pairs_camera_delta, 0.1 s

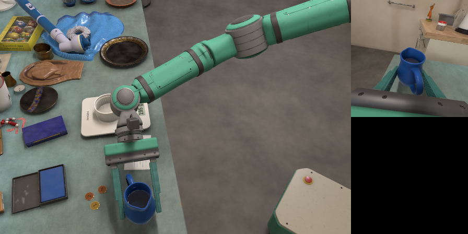R -83 222 742, 17 96 -22, -98 14 -14, 74. Camera 1547, 1 -66 -75

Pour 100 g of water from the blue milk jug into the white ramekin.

position x=-1 y=-2 z=+1 rotation rx=-0.1 ry=+0.1 rz=+0.1 grip=-10
